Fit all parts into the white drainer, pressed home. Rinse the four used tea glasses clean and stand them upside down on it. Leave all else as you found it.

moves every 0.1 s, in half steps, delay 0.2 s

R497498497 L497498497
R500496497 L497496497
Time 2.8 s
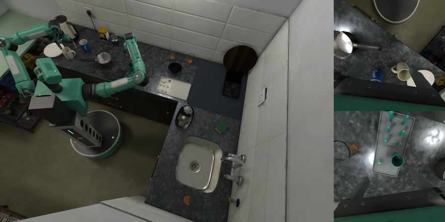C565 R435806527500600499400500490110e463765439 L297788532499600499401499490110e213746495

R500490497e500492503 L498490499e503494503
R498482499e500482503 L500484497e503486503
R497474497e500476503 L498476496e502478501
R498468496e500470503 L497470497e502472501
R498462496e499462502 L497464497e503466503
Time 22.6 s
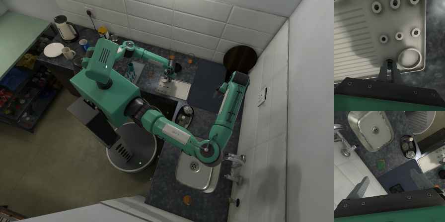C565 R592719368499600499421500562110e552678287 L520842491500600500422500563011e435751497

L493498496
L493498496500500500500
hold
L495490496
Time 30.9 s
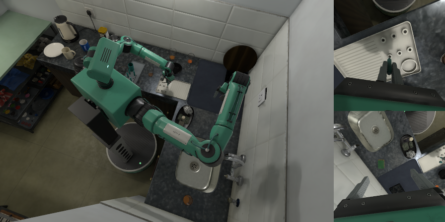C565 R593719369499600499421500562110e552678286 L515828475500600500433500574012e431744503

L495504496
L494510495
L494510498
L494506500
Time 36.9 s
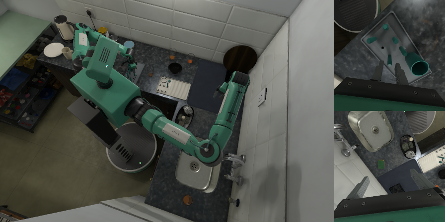C565 R592719369499600499421500562110e552679286 L435827504500600500459500591030e353730516

hold
hold
L497498497500500500470
hold
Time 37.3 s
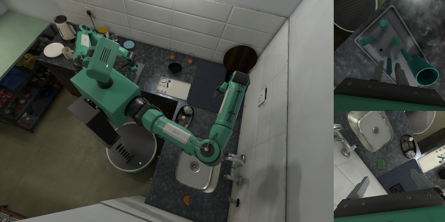C565 R592719369499600499421500562110e552679286 L435835505500600500459500591030e355734516

hold
hold
hold
hold
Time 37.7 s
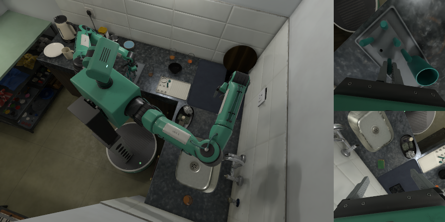C565 R592719369499600499421500562110e552679286 L435835504500600500459500591012e355734516

L498496499
L498476499
L500450500
L504424498
L514414493e496464505
L544440480e538476514
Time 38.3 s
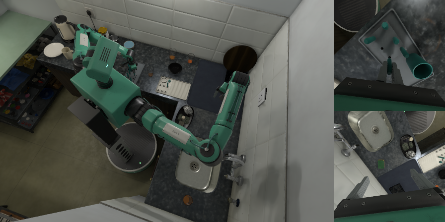C565 R592719369499600499421500562110e552679286 L435827504500600500459500591012e353732516

L577474468
L594492464
L598498463
L593498461
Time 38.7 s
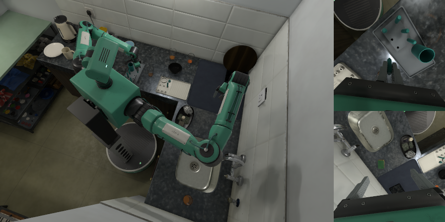C565 R592719369499600499421500562110e552679286 L447817500500600500459500591012e361727518

L592498460
L591498462
L592498463e604508489
L592498463
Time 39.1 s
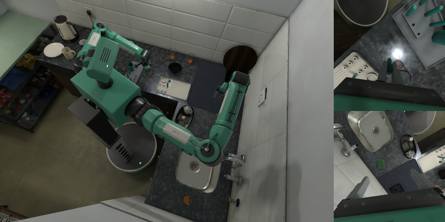C565 R592719369499600499421500562110e552679286 L469817491499600500459500591012e383731520

L593498461
L592498463
L589502463
L574520469
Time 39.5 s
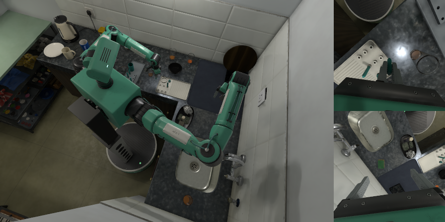C565 R593720369499600499421500562110e552679286 L490817483499600500459500591012e405733516

L556538477
L528550489
L505550497
L497530500
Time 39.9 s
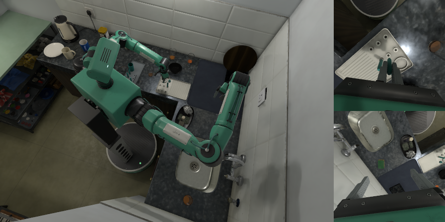C565 R593719369499600499421500562110e552679286 L506823477499600500459500591012e422738509

hold
hold
L497498500
hold
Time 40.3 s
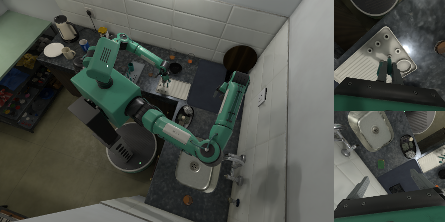C565 R592719369499600499421500562110e552678286 L506828477500600500459500591012e424742508

hold
L496498502
hold
hold
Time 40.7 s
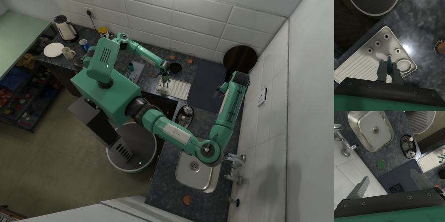C565 R593719369499600499421500562110e552679286 L506828477500600500459500591012e424742508

hold
L497506500
L498514499
L497514497
L496510499
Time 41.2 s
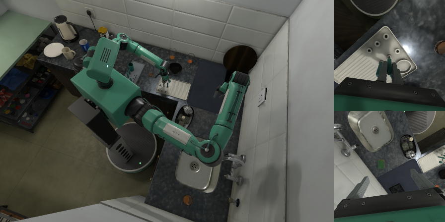C565 R592719369499600499421500562110e552679286 L506830478500600500459500591012e424742507

L496506499
L494502498
L497500497
L500500497
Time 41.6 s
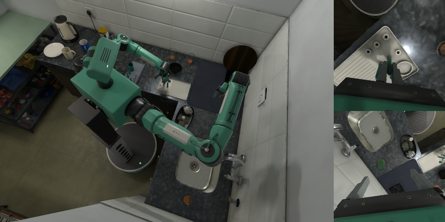C565 R592719369499600499421500562110e552679286 L506832477500600500459500591012e424743507

L502500501
L499500504
L495500503
L492502501
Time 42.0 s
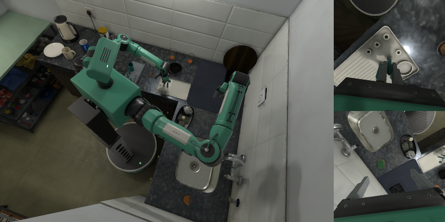C565 R592719369499600499421500562110e552679286 L506832477499600500459500591012e424744507

L494502500
L498504499500500500500
L498506499
L498510499
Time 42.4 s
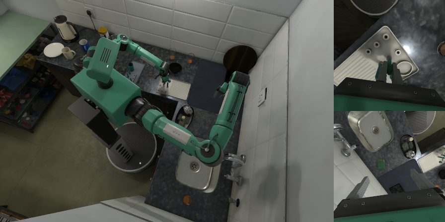C565 R592719369499600499421500562110e552678286 L506832478500600500459500591012e424744507

hold
L497506500
hold
hold
L497516500
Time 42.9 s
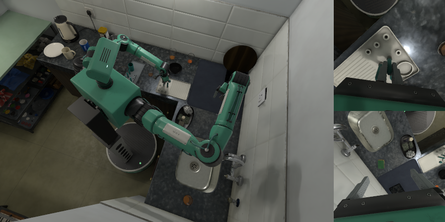C565 R592719369499600499421500562110e552678286 L506833477500600500459500591012e424744507

L497526500
L497532500
L497536500
L497536500
L497532500
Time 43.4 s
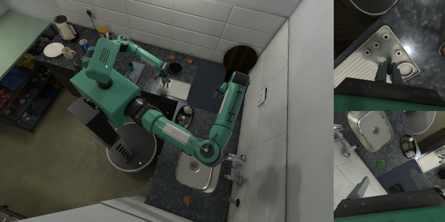C565 R592719368499600499421500562110e552678286 L506834477500600500459500591012e424745506

L497520500
L497506500498500499514
L497502500
L497498500
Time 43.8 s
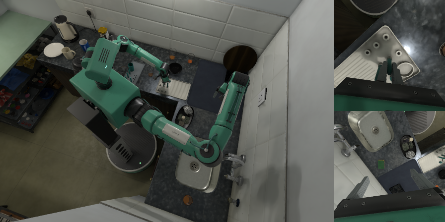C565 R592720368499600499421500562110e552678287 L506834477500600500459500591012e425745506

L497478500
L493454499500500500518
L477436502
L453440502
